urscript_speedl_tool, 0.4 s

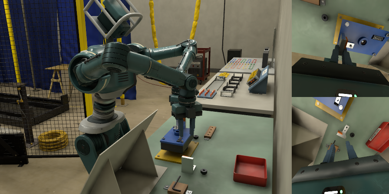R 150 433 985, 0 100 0, 96 1 28, 35. L 151 467 1263, 0 100 0, -42 0 -91, 11. Base. Camera 1434, -1 27 96, 100 3 0

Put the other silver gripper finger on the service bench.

speedl(in_tool([0.000, 0.000, 0.000, 0.00, 0.00, 0.00]), a=5) # right
rq_move(175) # right
speedl(in_tool([0.000, 0.000, -0.016, 0.00, 0.00, 0.00]), a=5) # left
rq_move(254) # left
set_base([0.000, 0.000, 0.000])
